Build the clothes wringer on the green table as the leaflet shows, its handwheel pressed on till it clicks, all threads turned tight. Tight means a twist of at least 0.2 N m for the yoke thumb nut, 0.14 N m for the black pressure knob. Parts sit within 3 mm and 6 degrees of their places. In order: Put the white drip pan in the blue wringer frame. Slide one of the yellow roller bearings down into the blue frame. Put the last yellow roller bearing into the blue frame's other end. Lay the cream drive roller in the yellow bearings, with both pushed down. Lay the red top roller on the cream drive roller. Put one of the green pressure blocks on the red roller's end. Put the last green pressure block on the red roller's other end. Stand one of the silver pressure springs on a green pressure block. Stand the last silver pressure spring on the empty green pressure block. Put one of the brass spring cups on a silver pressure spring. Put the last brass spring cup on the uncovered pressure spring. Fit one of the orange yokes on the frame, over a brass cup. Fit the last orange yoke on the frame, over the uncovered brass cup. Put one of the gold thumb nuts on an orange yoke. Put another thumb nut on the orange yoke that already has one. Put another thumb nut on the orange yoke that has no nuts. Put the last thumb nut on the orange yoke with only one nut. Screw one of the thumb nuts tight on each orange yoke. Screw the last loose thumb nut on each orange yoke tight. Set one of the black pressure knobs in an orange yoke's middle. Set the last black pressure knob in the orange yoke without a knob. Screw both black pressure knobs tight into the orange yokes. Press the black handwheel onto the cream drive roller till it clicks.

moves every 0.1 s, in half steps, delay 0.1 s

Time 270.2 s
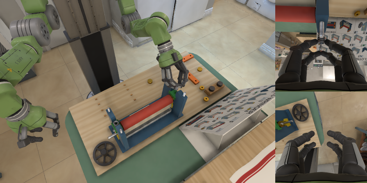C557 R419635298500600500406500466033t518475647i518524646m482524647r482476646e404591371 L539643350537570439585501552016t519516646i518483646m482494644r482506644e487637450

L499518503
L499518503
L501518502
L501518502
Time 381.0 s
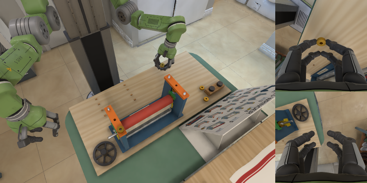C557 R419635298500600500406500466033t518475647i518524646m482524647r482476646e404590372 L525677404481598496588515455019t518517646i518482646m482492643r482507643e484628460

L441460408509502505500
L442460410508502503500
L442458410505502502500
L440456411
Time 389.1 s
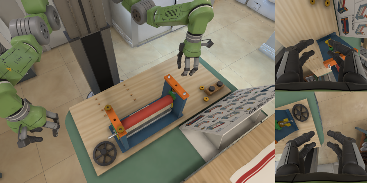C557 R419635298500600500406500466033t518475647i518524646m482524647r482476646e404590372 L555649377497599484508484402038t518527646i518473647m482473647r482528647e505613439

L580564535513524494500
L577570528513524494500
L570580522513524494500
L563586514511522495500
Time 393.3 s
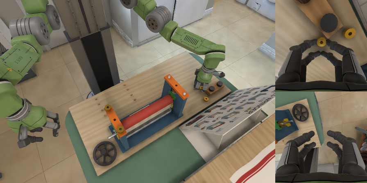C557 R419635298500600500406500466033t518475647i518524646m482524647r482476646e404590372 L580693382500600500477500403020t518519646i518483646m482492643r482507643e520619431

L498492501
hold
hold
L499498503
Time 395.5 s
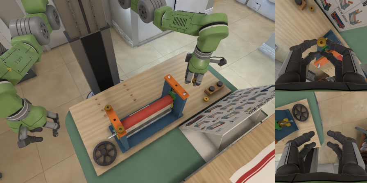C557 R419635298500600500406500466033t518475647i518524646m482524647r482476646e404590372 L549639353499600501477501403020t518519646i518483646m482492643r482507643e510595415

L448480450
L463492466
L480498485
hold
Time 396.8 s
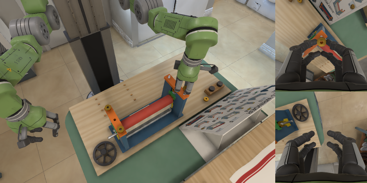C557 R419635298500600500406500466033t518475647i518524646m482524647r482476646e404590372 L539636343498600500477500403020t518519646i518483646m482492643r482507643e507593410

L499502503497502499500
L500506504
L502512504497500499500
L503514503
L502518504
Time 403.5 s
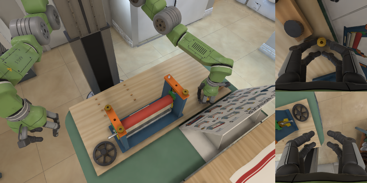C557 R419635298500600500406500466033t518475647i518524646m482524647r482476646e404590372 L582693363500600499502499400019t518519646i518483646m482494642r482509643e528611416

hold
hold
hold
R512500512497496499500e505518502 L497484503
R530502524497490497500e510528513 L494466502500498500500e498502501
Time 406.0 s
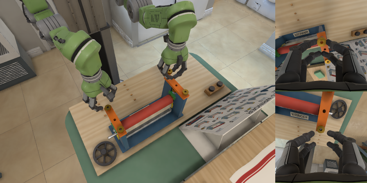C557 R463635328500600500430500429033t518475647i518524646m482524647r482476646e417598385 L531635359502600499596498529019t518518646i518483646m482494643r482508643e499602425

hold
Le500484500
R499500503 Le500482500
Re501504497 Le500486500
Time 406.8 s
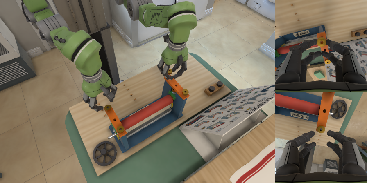C557 R463635328500600500430500429033t518475647i518524646m482524647r482476646e417598385 L531636360502600499596498528019t518518646i518483646m482494643r482508643e498600426

R501502502 L501500502
R500510500 L501504502
R500520500 L503508501
R499526498 L504512498e505504496
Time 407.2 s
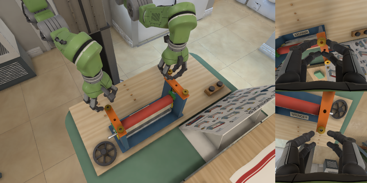C557 R463637328500600500430500429033t518475647i518524646m482524647r482476646e418600385 L531637359502600499596498528019t518518646i518483646m482494643r482508643e499601425

R500526500 L502516499e502502499
R498518501 L501518502e498504501
R499510503t500505500i500495500m500495500r500505500 L499518503
L499514503
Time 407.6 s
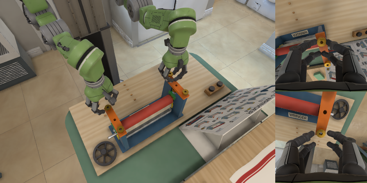C557 R463642328500600500430500429031t518476647i518524647m482524647r482477646e418604385 L532641359502600499596498528019t518518646i518483646m482494643r482508643e499602426

R499502503t500505500m500495500 L499508503
R498504501t500505500i500495500m500495500r500505500
R498504501t500509497i500488496m500488496r500512496
Rt500518492i500474488m500474488r500525488
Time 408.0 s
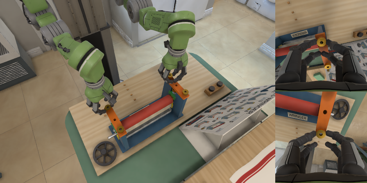C557 R463643328500600500430500429021t518482647i518518647m482517646r482484646e418604385 L532642359502600499596498528019t518518646i518483646m482494643r482508643e499603426

Rt500524488i500467482m500469483r500531483
R499500503t500520490i500472486m500482490r500518490
Rt500519493i500474489m500487495r500513495
Rt500516493i500477490m500490496r500510496
Rt500515494i500478491m500491497r500509497
Rt500513495i500481493m500493497r500506497 L499500503
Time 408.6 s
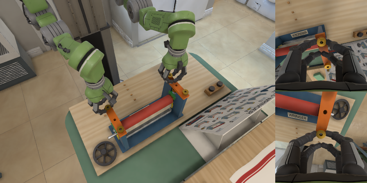C557 R463643328500600500430500429019t518483646i518518646m482507643r482493643e418604385 L532642359502600499596498528019t518518646i518483646m482494643r482508643e499603426

Rt500511496i500484495m500496499r500504499
Rt500510497i500486496m500498500r500501500
Rt500508497i500488496m500501500r500500501
Rt500507498i500490497m500502501r500498501
R499500503500504500500t500505498i500494498m500505501r500495501 L499500503500506500500t500490497i500513496m500503499r500497499
R502500506500528500500t500504499i500495499m500505502r500494502 L496502502501528502500t500487496i500518494m500507497r500492497
R508500508500558500500t500503499i500496499m500506502r500494502 L493504503502556504500t500487495i500518493m500508496
R512500508500586500500t500505499i500494499m500502501r500498501e509504496 L488504503502586504500t500487495i500519493e500496500
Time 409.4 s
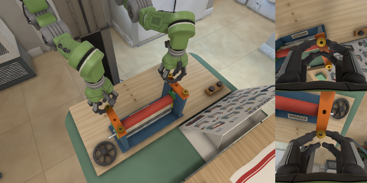C557 R464643328500600500420500439020t518482647i518518647m482511645r482489645e418606385 L531642359501600499599499515019t518517646i518482646m482495642r482507642e499602426

R516500506500606500500t500506498i500491497m500498499r500503499 L485504504503606501500t500489496i500517494m500505498r500495498e492484508
R517500504501616502500t500507498i500490497m500496498 L482504510500616500500t500491497i500515495m500503499r500497499e490486511
R518500501500618500500e513510490 L484504513500618500500i500514496m500502500r500498500e490500513
R516500497500616500500t500506498i500492498m500499500r500501500e507502495 L487504516500618500500t500492497i500512496m500501500r500499500e493514509
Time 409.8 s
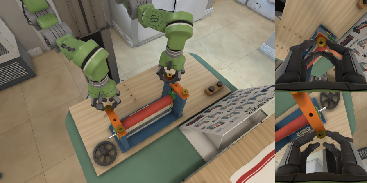C557 R467643329500600500401500512020t518482647i518518646m482510644r482490644e421607384 L528642360500600500582500442019t518517646i518482646m482494643r482507643e497600428

R515500494500616500500i500493498m500501501r500499500e509482492 L490504517500616500500t500493498i500511497m500500501r500501500e495514509
R513500490500618500500t500505498i500494498m500502501r500498500 L495504519500616500500t500494498i500510497m500499500r500501500e497510512
R510500489500618500500t501504499i500495499m500503501r500497501e509504490 L498504520501616502500t500495499i500509498m500498501r500502501e497508512
R507500486500616500500m500503501r500497501e508484488 L502504521501616502500i500508498m500497501r500502501e499510509
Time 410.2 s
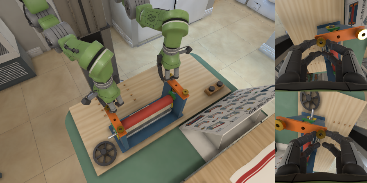C557 R470643327500600500444500583020t518482647i518518646m482511645r482489644e423606382 L526643363500600500511500401019t518517646i518482647m482493644r482509643e495602431

R504500485500616500500t501506498i500494498m500501500r500500501 L506504519500616500500r500502501e499510509
R500500485500618500500t500507497i500492497m500498499r500502499e503486488 L508504518500618500500t500495499r500502501e501508508
R496498485500618500500t500506498m500498499r500502499e500486489 L512502517500614500500t500497499i500506499m500498501r500503501e504504505
R492496486499618498500i500493498 L512500512500598500500i500505499m500497501r500503501e503496503
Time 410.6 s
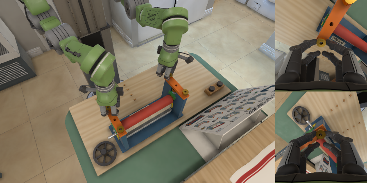C557 R471643323499600500526500597020t518482647i518517646m482512645r482489645e424602379 L527642367500600500432500426020t518518647i518482647m482491645r482511645e495603433

R488498488499618498500t500509497i500490497m500496499r500503499 L508502509500576500500t500498499i500504499e503492501
R487496490500616500500i500489497r500504499e501512491 L505498507502544499500t500499500i500501500m500500499r500499500e504492498
R484496494500616500500e499498494 L502496504t500500501i500499500m500501499e503494497
R481496497500618500500t500508497i500490496m500499499r500501499 L499494503t500501500i500498500m500500499r500500499
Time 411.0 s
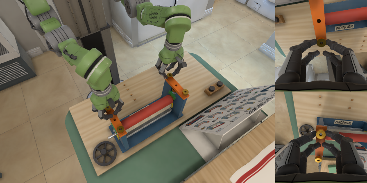C557 R469643320500600500590500544019t518482647i518517647m482508644r482492644e423605378 L529642368500600500407500464022t518519647i518482647m482489645r482512645e496602434

R481496502500618500500t500506498i500493498m500502501r500498501 L499490503500494500500t500501499m500499500r500502499
R483496505500616500500t500505498i500494498m500504501r500496501 L494488501500470500500t500502500i500497500m500497501r500503500
R482496508500616500500t500504499i500496499m500505502r500495502 L490488498498442501500t500505500i500495500m500492501r500508501
R483496512500616500500r500495502 L489494494500414500500t500505500m500489502r500509502
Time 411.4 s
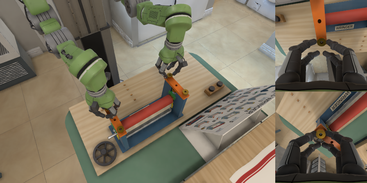C557 R465643320500600500592500461020t518482647i518518647m482510644r482490644e421608378 L529641367500600500413500451026t518521647i518479647m482488645r482514644e496602433

R487496514500618500500i500495498r500498501 L490496491500394500500t500503499i500497499m500490501r500509501
R490496517500618500500t501505498i500494498 L490498487500384500500m500493501r500506501
R493498518502614499500 L492500486500384500500r500504501e504504483
R496498517502598499500t500504499i499495498m500501500r500499500 L496500485500384500500m500498501e503494486
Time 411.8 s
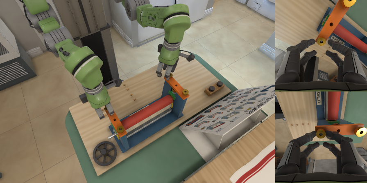C557 R463642323500600499531499405020t518482647i518518647m482513645r482487645e419608381 L527640365500600500472500404033t518525646i518476647m482478646r482523646e496604430

R499496513500576500500t500503499i500496499 L500498485499384498500m500498500
R499498509500544500500t500501500i500499500m500501500r500499500 L505500487499382498500
R500498504t500499500i500501500 L508498488500382500500t500500501
R499494503500502500500i500501500m500501500r500499500 L510498489500384500500
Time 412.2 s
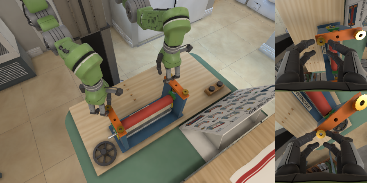C557 R462642325500600500485500401021t518481647i518519647m482514645r482486645e419608383 L527640361500600500554500416033t518525646i518475646m482476646r482524647e498605426

R498490501500494500500t500498500i500502500m500502500r500498500 L513498490500384500500
R499490498500470500500t500497500i500503500m500503500r500497500 L515498496499382498500
R499490494500442500500t500494499i500505499m500507500r500492500 L515498500499382498500
R500494489500414500500t500496500m500508501r500492501 L516498502500384500500
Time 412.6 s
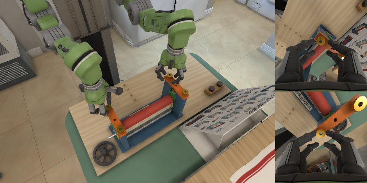C557 R463641324500600500499500400027t518479647i518521647m482516645r482484645e419605382 L530640359500600501599500485033t518525647i518475646m482475646r482524647e499605424

R503496486500394500500m500507501r500493501 L516498506500384500500
R507498486500386500500i500501500m500505501r500496501 L515500509500384500500
R510498489499384498500 L512500512499382498500
R512500493499382498500 L511498515499382498500
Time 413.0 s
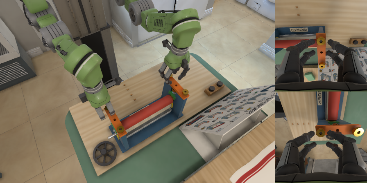C557 R464640321500600500569500427033t518475647i518525646m482523646r482477646e420601380 L534640360500600501576500565033t518525647i518475646m482475646r482524647e501605424

R513498494498382501500r500499500 L508498518500382500500
R514498498498384501500 L502500521500384500500
R516498502500384500500e510490493 L501504522500384500500
R516498506499384498500 L496504521500384500500
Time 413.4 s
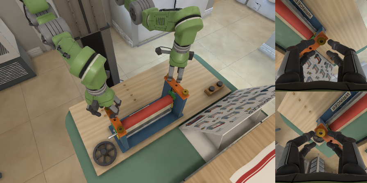C557 R467640320500600500600500505033t518475647i518525647m482524646r482476646e422597379 L535641364500600500501500600033t518525647i518475646m482475646r482524647e500606427

R515498509499384498500e508498499 L493504518500382500500t500496500i500502500m500502500r500497500
R514498513500384500500e509502501 L487506516500382500500t500494500i500505500m500504500r500495500
R511498515500384500500e507504501 L487506514500386500500t500494500r500495500
R507498517500382500500e502504506 L487502510500402500500t500495500i500504500m500504500r500495500
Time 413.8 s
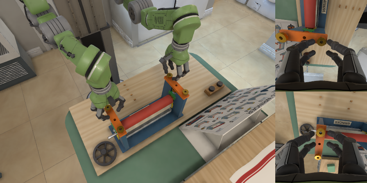C557 R471640322500600500562500578033t518475647i518525647m482524646r482476646e423597380 L534642367500600500425500566026t518520647i518478646m482478646r482521647e499608430

R503498518500382500500e501510506 L488498507500424500500t500499499i500505500m500504500r500496500e494494507
R500500520500382500500e498510510 L493498503500456500500t500499499m500504500e497494503
R495500519500384500500e496510511 L496500502t500494498i500505499m500505499r500495498e499498498
R493500518500384500500e493510509 Lt500486495i500514494m500513495r500486494e501500497
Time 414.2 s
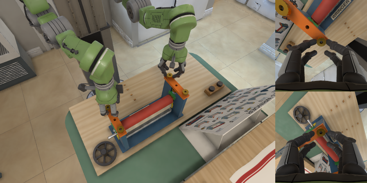C557 R471640325500600500481500598033t518475647i518525647m482524646r482476646e422599382 L532642368500600500403500526022t518520647i518481647m482482646r482517647e498607432

R490500517500382500500e493510509 Lt500479492i500523489m500522490r500477489
R487500514500382500500e491508508 Li500524489
R483504512500384500500e490510507 L501498502t500483493i500521491m500510496r500490496
R482506508500384500500e490508507 Lt500486494i500517493m500504498r500495498
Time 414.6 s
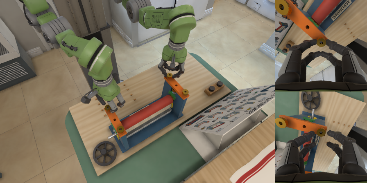C557 R469641328500600500414500550033t518475647i518525647m482524646r482476646e420601385 L532642368500600500403500526019t518517646i518482646m482493642r482504641e498607432

R483504505500382500500t500504499i500497500m500498500r500503500e491508504 Lt500489496i500514495m500501500r500499500
R483504501500382500500t500506499i500495500m500496500r500505500e492506501 Lt500490497i500511496m500499501r500501501
R481506497500386500500i500495500e493506499 Lt500491497i500510497m500498501r500502501
R485502496500402500500t500505500i500495500m500496500r500505500e495496498 Lt500492497i500508497m500497501r500503501
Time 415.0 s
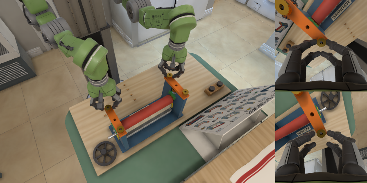C557 R465642329500600500405500468026t518479646i518522647m482522646r482479646e418602386 L532642368500600500403500526020t518518647i518482646m482492643r482506642e498607432

R489500496500424500500i500496500m500496500r500504500e497494497 Lt500493497i500506498m500496501r500504501
R495500498500458500500t500505498i500491497m500492497r500508497e498496496 Lt500494498i500505498m500496501r500505502
R496500502500484500500t500517492i500474488m500476489r500524489 Lt501493498i500506498r500503501
Rt500526487i500463479m500466481r500534480 Lt501490497i500510496m500503499r500497499
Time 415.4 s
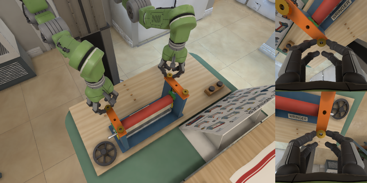C557 R464642327500600500429500429021t518482646i518518647m482516645r482485645e417601386 L532642368500600500403500526021t518519647i518482646m482488644r482510644e498607432

Rt500522489i500468483m500476487r500524487 Lt500487495i500514494m500507497r500492496
R499498503500506500500t500521491i500470486m500484493r500516493 L499498503500504500500i500514495
R502498506500530500500t500515494i500478491m500492497r500508497 L503500501500528500500i500513495r500496498
R508498508500558500500t500508498i500488497m500501502r500499502 L508502499500558500500t500489496i500512496m500501500r500499500
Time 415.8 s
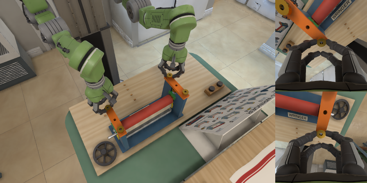C557 R464642328500600500427500432018t518483646i518517646m482506641r482495641e417602386 L532642368500600500404499529019t518518647i518482646m482492642r482505642e498606432

R512498508500586500500t500507498i500490497m500503502r500497501 L511500495499586498500
R514500507500606500500t500507498 L511500491499606498500
R517500504500616500500e516514491 L510500487500614500500
R518500501500616500500e512500493 L509498485500616500500t500490497i500511496r500499500e505486491
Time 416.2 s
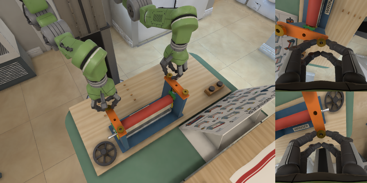C557 R466642329500600500400500491020t518482646i518518647m482508643r482492643e420605384 L534643366500600500443500582019t518518647i518482646m482491643r482506642e499603430

R516500497500616500500 L504498485500616500500m500499500r500501500
R514500496500618500500 L500498485500616500500t500491497i500510496
R512500493500618500500 L496498485500618500500i500510497r500502501
R510498489500616500500 L492498486500618500500t500492497i500509497m500498501r500502501e502492488
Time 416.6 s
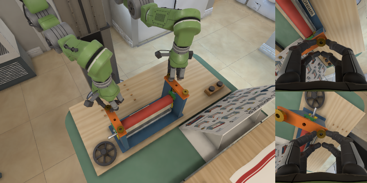C557 R470642327500600500428500569020t518483646i518518647m482509643r482492643e423607382 L535643363500600501524499597019t519517647i518482646m482491643r482507642e500599428

R507498486500616500500t500507498i500490497m500501500r500499501 L488498488500616500500e500500489
R503500486500616500500t500506498 L486498488498616501500e499498492
R500498485500618500500 L483498492498616501500t500493497e496498495
R496500486500618500500m500501500 L481498497500616500500e495500498
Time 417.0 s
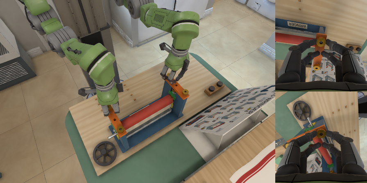C557 R471642324500600500505500600020t518482647i518518647m482509643r482491644e425608379 L533642359500600500589500545020t519517647i518482646m482489644r482508643e499598427

R492500486500616500500i500491497 L481498502500618500500
R489500490500616500500r500499500 L482498503500618500500t499492497i501511496m500502499r500498499
R487498490500618500500e489472500 L482498508500616500500t499490497i501513496m500504499r500497499e494514502
R484498494500618500500r500500499 L483498512500616500500i501514495m500504498r500496498e496526502
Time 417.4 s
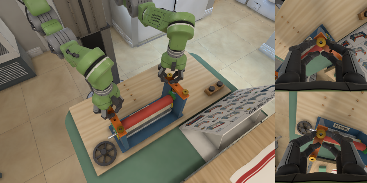C557 R469643321499600500578500562020t518482647i518518646m482510644r482491644e424605377 L529642359500600500593500462020t519517646i518481646m482490643r482508643e497598428

R483500496497618499500t500508497i500490496m500499499r500502499e487482506 L487500514500618500500t500488496i501516494m500505498r500496498e496520506
R483500501498618501500t500509497i500489496m500498499r500503499 L490498517500618500500t500490497i501513496m500501500r500498500e495510509
R483498505500618500500t500510496i500487496m500497499r500504499e490492507 L493498520500618500500t500492498i501511497m500499501r500501501e498508510
R483500507500618500500t500511496m500496499r500504499e489496509 L498500520500618500500t500493498i501509498m500497502r500503502e498512510
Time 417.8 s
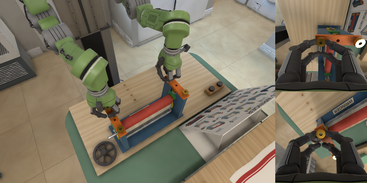C557 R466643320500600500598500482020t518482647i518517646m482509643r482492643e421604379 L526643362500600500533500405019t518517647i518482646m482492643r482506642e496602430

R485498511500618500500e490498511 L502500521500618500500t500494498i501507498m500495502r500505502e499510509
R487498514498618501500t500509497i500488496m500499500r500501500e491506510 L504500520500616500500t500496498i501505498m500494502r500506502e501508508
R489500516500618500500i500489496r500499500e493512509 L508500518500616500500i501504499r500505502e502500506
R492500517500614500500t500507498i500490497m500502501r500498501 L512500517502614499500t500496499i501503499m500496501r500504501e502494506
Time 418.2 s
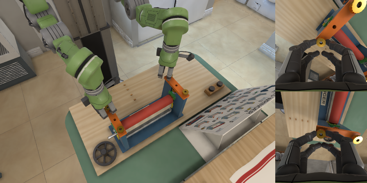C557 R463643322500600500550500414019t518482646i518518647m482508643r482494643e419604382 L527642366500600500450500413020t518518647i518481647m482487645r482511645e495603433

R496500515500598500500t500506498i500492497m500503501r500497501e499510503 L510500513502600499500i501504499e503496503
R499498513500576500500t500505499i500494499 L508500509500578500500i501504499m500500499r500499500e504498500
R499498509500544500500t500502500i500498500m500499500r500500499 L505500507500544500500t500498500i500501500m500501500r500499500e504498498
R498498505500518500500t500500499i500501500r500501499 L502498504500516500500t500501500i500499500m500501500
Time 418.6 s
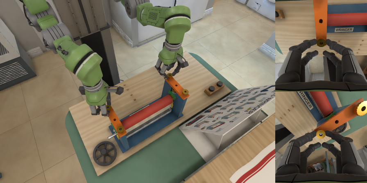C557 R463643325500600500488500401020t518482647i518518647m482510644r482491644e418607383 L529643368500600500408500462020t519518647i518482646m482485645r482513645e496603434

R499496503t500499499m500499499r500500499 L499496503t500501499i500498500m500499500r500501500
R498492501500494500500t500498499i500502499m500502499r500498500 L499492503500494500500t500502499i500498500m500498500r500503500
R498490496500470500500t500498500i500502500m500503500r500497501 L496490500500470500500t500502499i500497500m500497500r500504500
R498490494500442500500t500495500i500505499m500509501r500491501 L490488498500442500500t500506500i500494500m500493501r500508501
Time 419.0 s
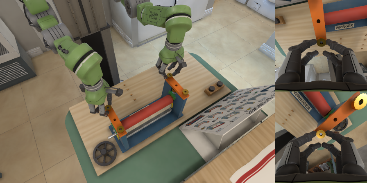C557 R463642325500600500488500401024t518480646i518520647m482509643r482491643e418605383 L529642368500600500408500461025t519521647i518480647m482484645r482514645e496602433

R500492489500412500500t500495500i500504500m500511502r500488502 L486492493500414500500i500496500m500493501r500509501
R503496486500394500500t500497500m500511503r500488503 L487496490500394500500t500503500m500494501
R509498485500386500500m500508502 L490500487500384500500r500505501
R510500489500384500500m500505502r500495502e508490492 L494500485500384500500e502500484
